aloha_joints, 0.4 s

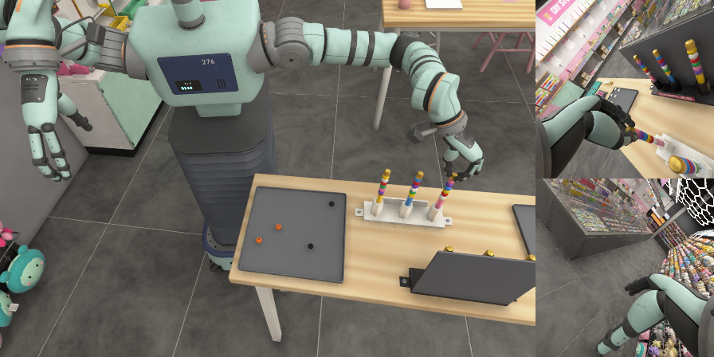R joints 138 56 -89 88 -112 99 -149, 526 -83 1251, 0 0 -100, 100 0 0, 81, tips 13 -10 103, 18 89 104, 3 90 105. L joints -7 79 32 108 88 -113 101, 395 589 989, 0 -1 -100, -53 -85 1, 6, tips 14 -31 105, 21 -48 105, 5 -50 105. Torso joints 215. Base. Camera 866 249 1592, -62 -9 -78, -3 100 -9
[-0.120, 1.385, 0.550, 1.893, 1.544, -1.974, 1.754, 0.07, 0.014, -0.031, 0.105, 0.021, -0.048, 0.105, 0.005, -0.050, 0.105, 2.416, 0.981, -1.557, 1.537, -1.951, 1.725, -2.600, 1.00, 0.013, -0.010, 0.103, 0.018, 0.089, 0.104, 0.003, 0.090, 0.105, 0.215, 0.000, 0.000, 0.000]

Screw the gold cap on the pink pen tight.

[-0.042, 1.166, 0.750, 1.740, 1.760, -1.794, 0.565, 0.00, 0.014, -0.044, 0.100, 0.019, -0.042, 0.103, 0.005, -0.044, 0.103, 2.411, 0.981, -1.558, 1.538, -1.952, 1.721, -2.598, 1.00, 0.013, -0.010, 0.103, 0.018, 0.089, 0.104, 0.003, 0.090, 0.105, 0.216, 0.000, 0.000, 0.000]
